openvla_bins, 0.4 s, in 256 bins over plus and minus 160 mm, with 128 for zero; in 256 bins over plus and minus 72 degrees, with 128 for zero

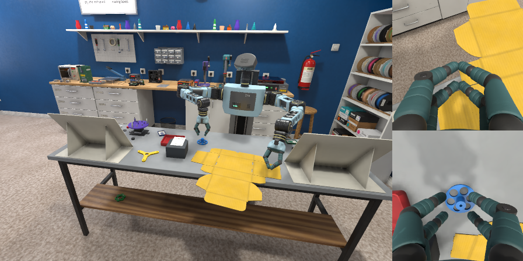R 42 16 1329, -3 91 42, 99 9 -13, 34, tips 19 -25 131, 19 25 131, -19 25 131, -19 -25 131. L 372 180 935, -35 93 -14, -84 -24 49, 0, tips 19 7 131, 19 -5 131, -19 -4 130, -19 9 130. Base. Camera 637, 2 -91 -42

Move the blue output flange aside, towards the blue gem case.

128 128 129 128 128 128 78 128 128 128 128 128 128 128 128 128 128 128 128 128 128 128 128 128 128 1 128 128 128 128 128 128 128 128 128 128 128 128 128 128 128
